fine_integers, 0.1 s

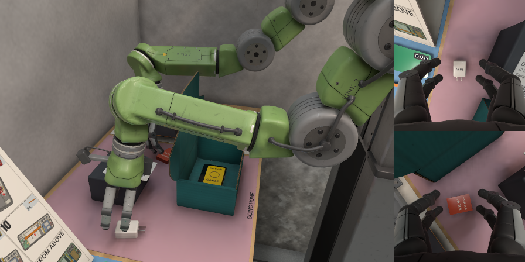R 410 -76 854, -36 24 -90, 56 83 0, 72, tips 18 -44 147, 18 43 146, -18 43 147, -18 -44 147. L 424 228 875, 19 6 -98, 27 -96 0, 72, tips 18 45 147, 18 -44 147, -18 -43 146, -18 43 147. Base. Camera 172 664 1342, 18 -85 -50, -97 -22 3
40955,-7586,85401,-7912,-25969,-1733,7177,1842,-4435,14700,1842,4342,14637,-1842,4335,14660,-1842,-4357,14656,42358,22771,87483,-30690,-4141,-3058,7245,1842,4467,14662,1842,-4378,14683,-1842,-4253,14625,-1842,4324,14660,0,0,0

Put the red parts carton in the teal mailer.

40656,-7435,83843,-7917,-25992,-1760,7177,1842,-4454,14698,1842,4376,14638,-1842,4369,14661,-1842,-4392,14657,42364,22772,87522,-30686,-4144,-3072,5778,1842,4067,14662,1842,-3178,14683,-1842,-3153,14625,-1842,3224,14660,-12,-3,0
